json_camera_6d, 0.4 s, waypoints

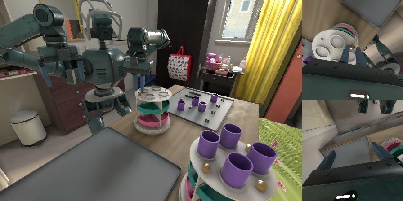R -327 -82 527, -1 89 45, 64 -34 69, 110. L -53 -54 602, -2 89 46, -95 -16 28, 19. Base. Camera 1240, 2 -89 -46
{"right": {"position": [-0.327, -0.082, 0.527], "rotation": [-0.770, -0.300, 0.563, 0.638, -0.342, 0.690], "gripper": 0.110}, "left": {"position": [-0.053, -0.054, 0.602], "rotation": [-0.326, 0.428, -0.843, -0.945, -0.164, 0.283], "gripper": 0.019}, "base": [0.000, 0.000, 0.000]}

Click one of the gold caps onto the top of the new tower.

{"right": {"position": [-0.327, -0.082, 0.527], "rotation": [-0.770, -0.300, 0.563, 0.638, -0.342, 0.690], "gripper": 0.110}, "left": {"position": [-0.053, -0.053, 0.603], "rotation": [-0.327, 0.429, -0.842, -0.945, -0.164, 0.284], "gripper": 0.000}, "base": [0.000, 0.000, 0.000]}
